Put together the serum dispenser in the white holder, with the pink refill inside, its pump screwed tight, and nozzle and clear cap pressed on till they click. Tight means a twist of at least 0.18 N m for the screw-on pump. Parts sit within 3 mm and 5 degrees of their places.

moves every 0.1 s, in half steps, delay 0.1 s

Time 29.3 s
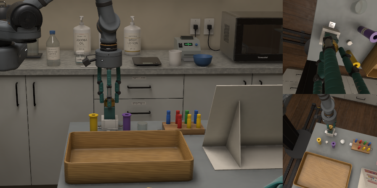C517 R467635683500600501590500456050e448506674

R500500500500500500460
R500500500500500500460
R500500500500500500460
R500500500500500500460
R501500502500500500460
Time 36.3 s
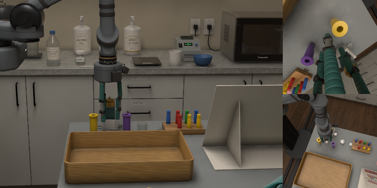C517 R468643660500600500400500499051e458511659

R500556496500506500500
R501558497500506500500
R499548498499506498500
R500536500499506498500
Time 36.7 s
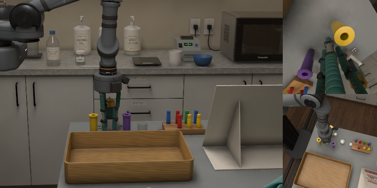C517 R468654659499600500400499503030e464521659

R500520500
hold
hold
hold
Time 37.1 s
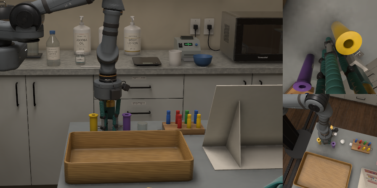C517 R468659659500600500400500505030e466526659

R500500500500500500469
hold
hold
hold
hold
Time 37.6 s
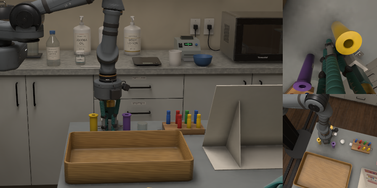C517 R468659659500600500400500505020e466526659

hold
hold
hold
R500486500
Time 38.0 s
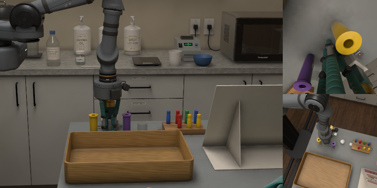C517 R468659659500600500400500505019e466526659

R500464500
R499440498
R499418498
R499406503
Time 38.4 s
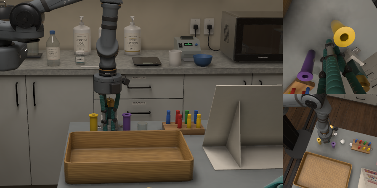C517 R468651659500600500400500505019e463519659

R499404507
R499412523
R501428550
R500450573
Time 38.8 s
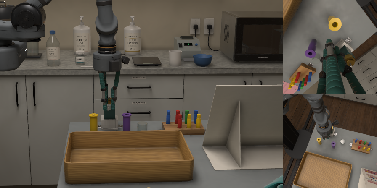C517 R468631661500600500400500506019e450501660

R499476588
R499494583e492500555
R499502567
R499502539
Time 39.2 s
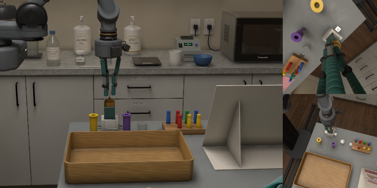C517 R467624678500600499400500505019e445496673

R498502517
R500500504502500499500
R500500500
hold
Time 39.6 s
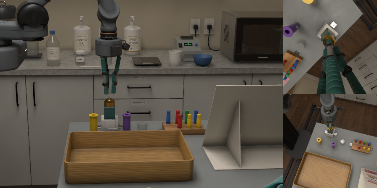C517 R467624683500600500400500505019e445497676

R500502500
R502506499
R504510500
R502512499
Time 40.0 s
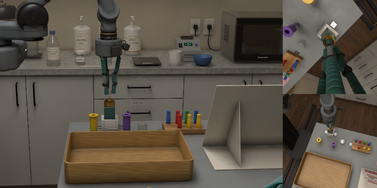C517 R467625683500600500400500505019e445497676

R500510500
R500510500
R500512500
R500512500
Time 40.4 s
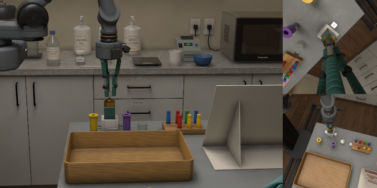C517 R467627683500600500400500506019e447499677

R500516500
R500518500
R500518500
hold
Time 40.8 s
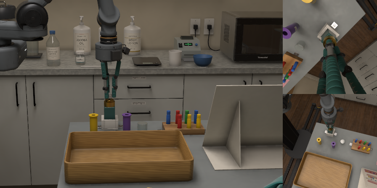C517 R467629683500600500400500506019e449500677

R500508500
R500504500
R500502500
R500500500
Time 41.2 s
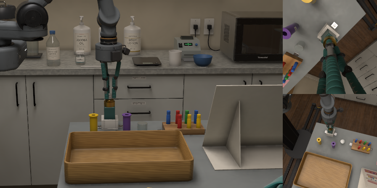C517 R468629683500600500400500506019e449500677

hold
hold
R500502500500500500539
hold
hold
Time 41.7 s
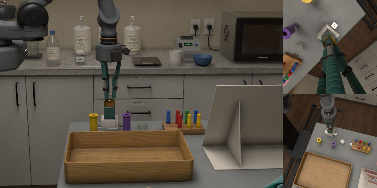C517 R467629683500600500400500506022e449500677

hold
hold
hold
hold
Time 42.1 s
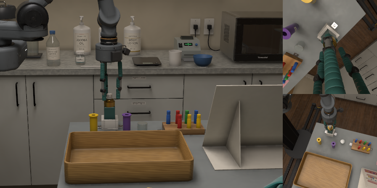C517 R467629683500600500400500506055e449500677

hold
R502488499
R502462499500498500500
R517450493500494500500
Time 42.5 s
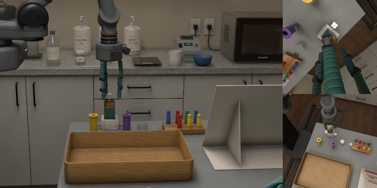C517 R468627683500600500400500505058e448500677

R546456481500492500500
R575480469500494500500
R588512461501494502500
R587540462501492502500
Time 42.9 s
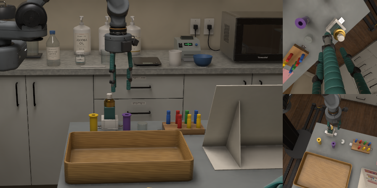C517 R479620679500600500400500500058e446497672

R583552464499492498500
R573562470498492497500
R556576477499492498500
R538580486501494497500
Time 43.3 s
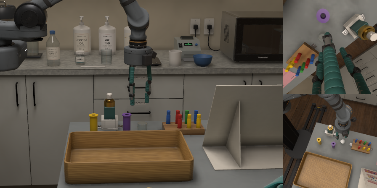C517 R495632672499600500400499494058e459510668

R518570492500494496500
R505546497
R500520500
hold
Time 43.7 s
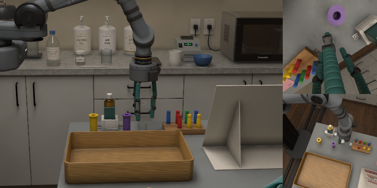C517 R499645670499600500400499491058e467522667

hold
R500522500
R500544500
R500550500
